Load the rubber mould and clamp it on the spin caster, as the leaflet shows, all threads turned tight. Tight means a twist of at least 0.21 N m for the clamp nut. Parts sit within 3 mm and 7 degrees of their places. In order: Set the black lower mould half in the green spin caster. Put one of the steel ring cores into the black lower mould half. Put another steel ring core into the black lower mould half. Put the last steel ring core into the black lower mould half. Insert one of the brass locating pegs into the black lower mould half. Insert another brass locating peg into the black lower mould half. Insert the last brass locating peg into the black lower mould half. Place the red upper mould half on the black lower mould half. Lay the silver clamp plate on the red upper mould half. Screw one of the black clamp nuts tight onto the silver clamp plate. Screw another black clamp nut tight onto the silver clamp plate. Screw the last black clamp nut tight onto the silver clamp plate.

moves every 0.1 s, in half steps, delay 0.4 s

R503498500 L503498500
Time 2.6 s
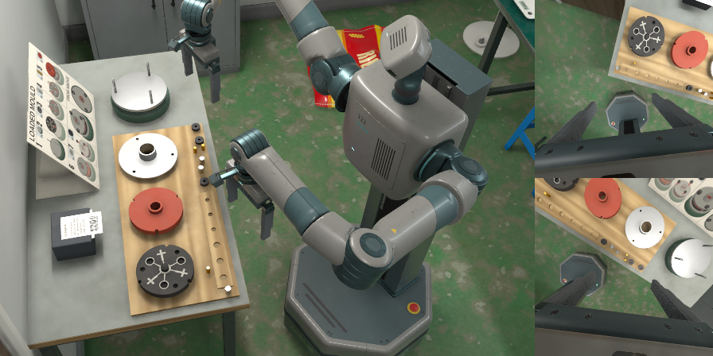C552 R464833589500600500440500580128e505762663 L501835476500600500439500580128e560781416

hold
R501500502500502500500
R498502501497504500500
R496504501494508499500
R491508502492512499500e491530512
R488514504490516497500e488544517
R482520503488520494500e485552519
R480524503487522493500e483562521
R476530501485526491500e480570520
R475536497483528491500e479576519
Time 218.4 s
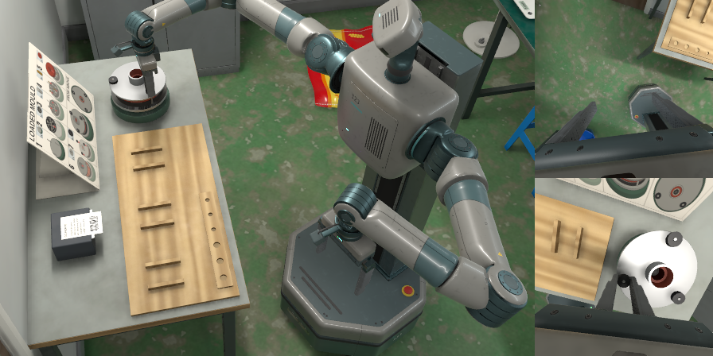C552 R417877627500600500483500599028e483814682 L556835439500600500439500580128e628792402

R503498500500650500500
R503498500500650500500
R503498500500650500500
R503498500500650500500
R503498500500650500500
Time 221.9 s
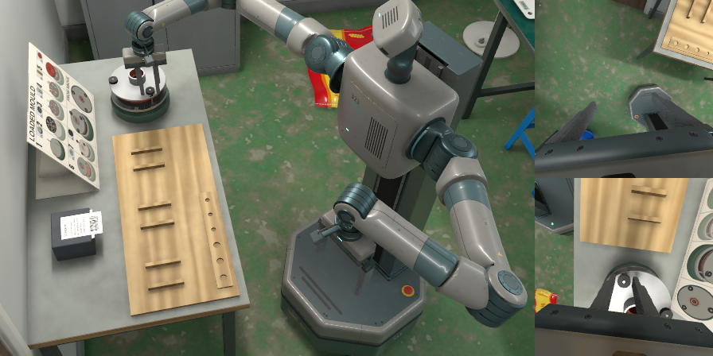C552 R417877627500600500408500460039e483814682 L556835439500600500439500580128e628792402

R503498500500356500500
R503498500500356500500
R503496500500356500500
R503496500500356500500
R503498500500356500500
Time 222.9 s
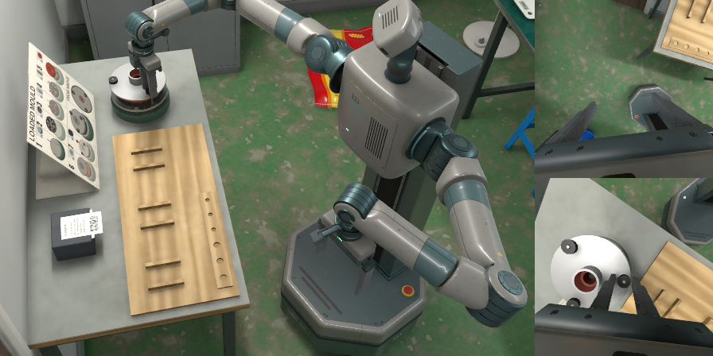C552 R417877627500600500573500432039e483815682 L556835439500600500439500580128e628792402

R503498500500356500500
R503496500500364500500
R503496500500400500500
R503496500500442500500
hold
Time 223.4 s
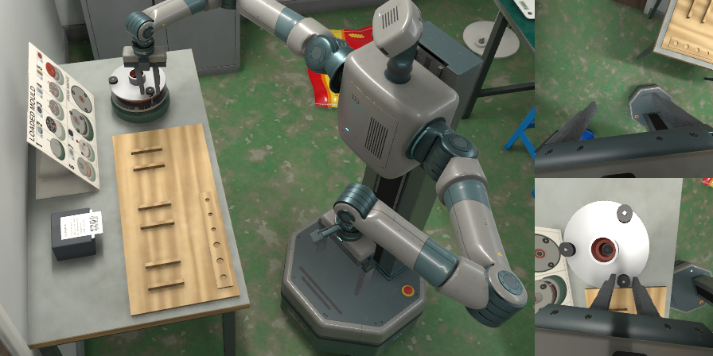C552 R417877627500600500597500524039e483814682 L556835439500600500439500580128e628792402

R503498500500494500461
hold
hold
hold
hold
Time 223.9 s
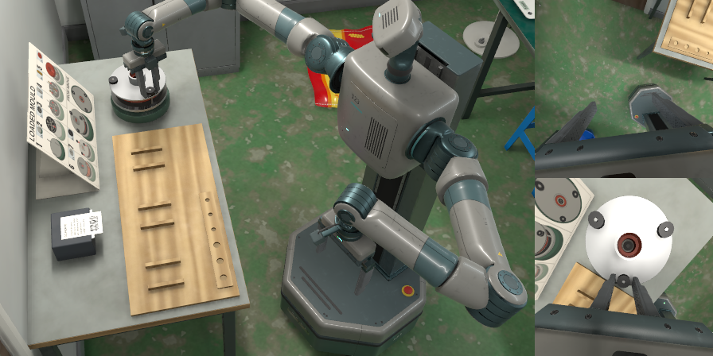C552 R417877627500600500577500564027e483815682 L556835439500600500439500580128e628792402

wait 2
R503498500500546500500
R503498500500592500500
R503498500500628500500
R503498500500642500500
R503498500500646500500
R503498500500650500500
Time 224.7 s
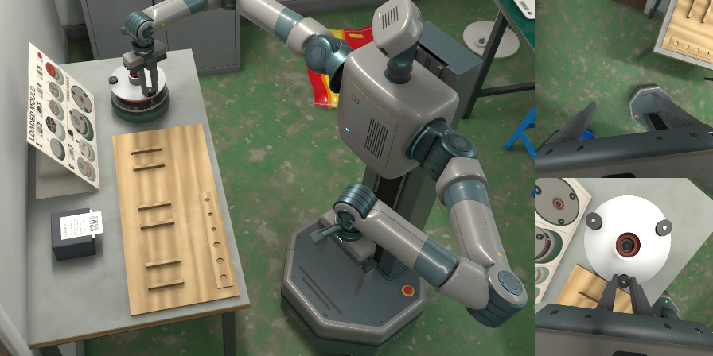C552 R417877627500600500588500548027e483815682 L556835439500600500439500580128e628792402

R503498500500650500500
R503498500500650500500
R503498500500650500500
R503498500500650500500
R503498500500650500500
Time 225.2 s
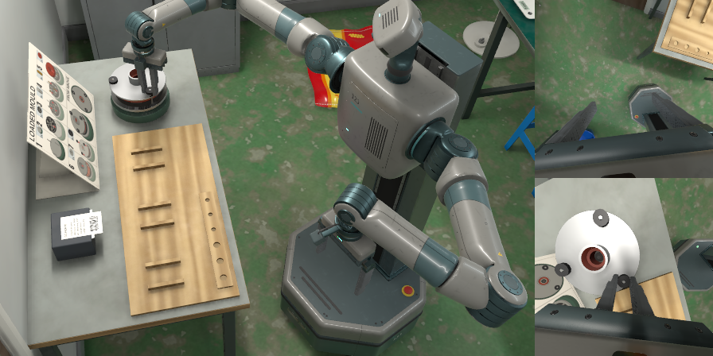C552 R417877627500600500588500452027e483814682 L556835439500600500439500580128e628792402

R503498500500650500500
R503498500500650500500
R503498500500642500500
R503498500500604500500
hold
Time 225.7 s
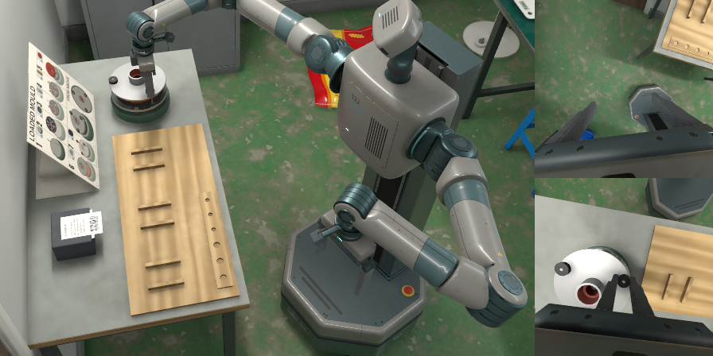C552 R417877627500600500504500400027e483814682 L556835439500600500439500580128e628792402

R504498499500526500500
hold
hold
hold
hold
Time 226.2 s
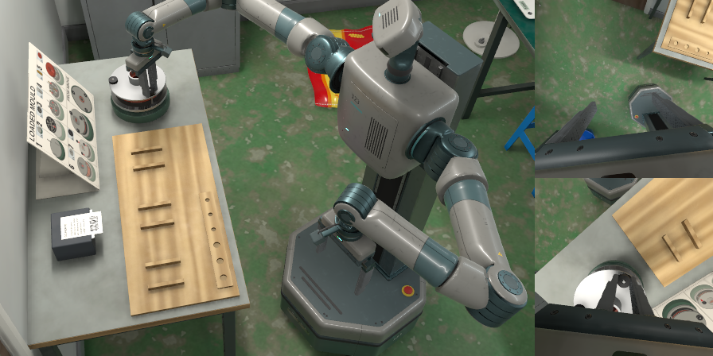C552 R417877627500600500443500418027e483815682 L556835439500600500439500580128e628792402

R503498500500504500519
hold
R503498500
hold
R503486500
R503464500e494498499
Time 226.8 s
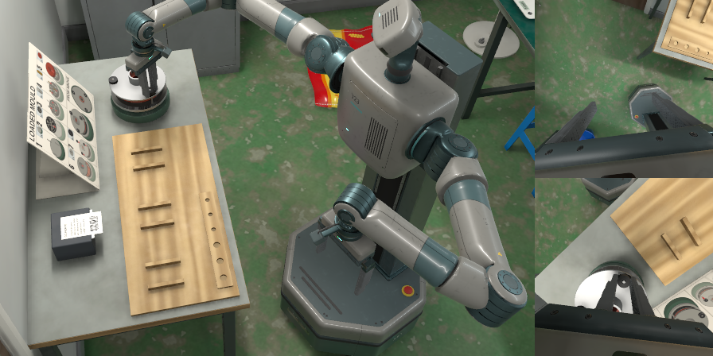C552 R417877627500600500442500419046e483815682 L556835439500600500439500580128e628792402

R504434502e494496495
R508404507e494492495
R520392523
R536392543
R551406566500500500534
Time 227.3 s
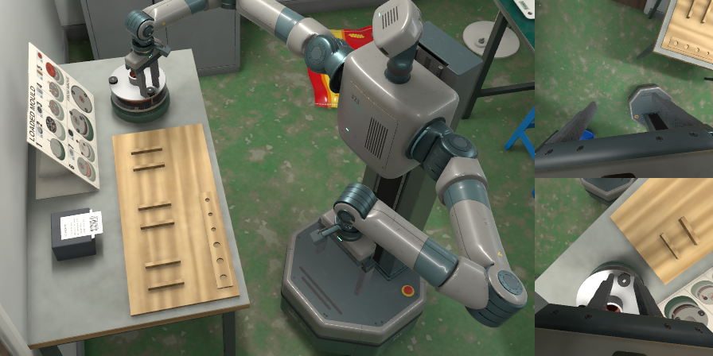C552 R417872627500600500441500419046e483814682 L555835439500600500439500580128e628792402

R562426581e577406554
R561446579
R554464567
R538476546
hold
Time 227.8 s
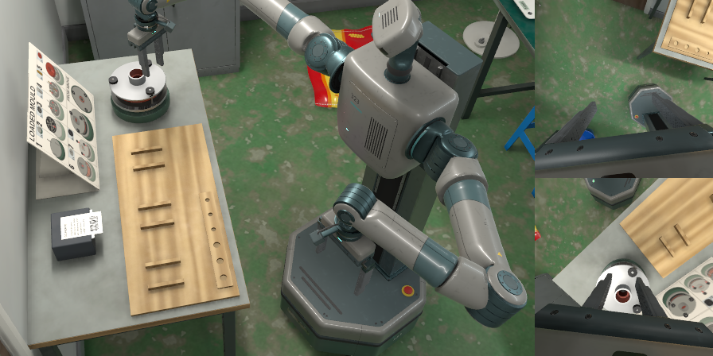C552 R423854636499600500441500419080e490802688 L555835439500600500439500580128e628792402

hold
hold
R504498502
hold
hold
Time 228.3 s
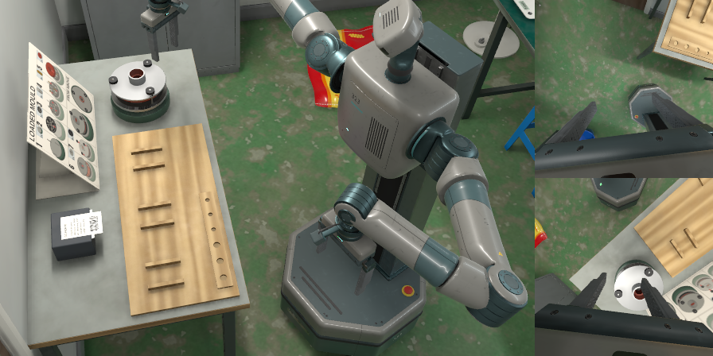C552 R430849645499600500441500419080e501792693 L556835439500600500439500580128e628793402

hold
hold
hold
hold
hold
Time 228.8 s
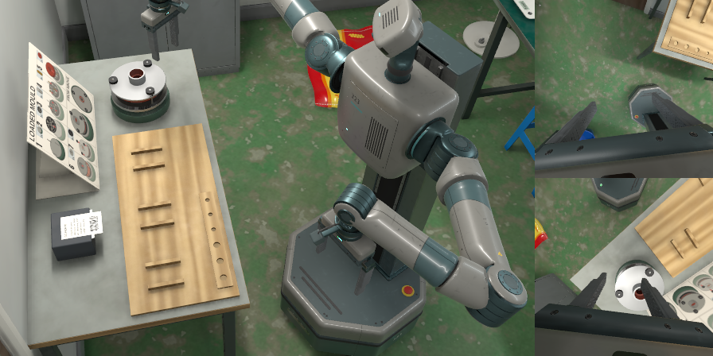C552 R430849646500600500441500419080e501792693 L556835439500600500439500580128e628792402

hold
hold
hold
hold
hold
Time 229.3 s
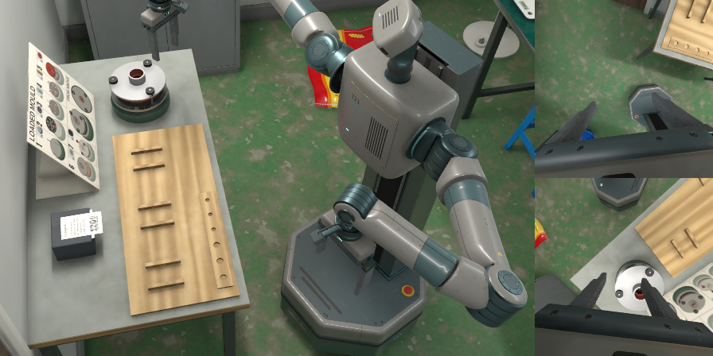C552 R430850646500600500441500419080e501792693 L556835439500600500439500580128e628792402

done
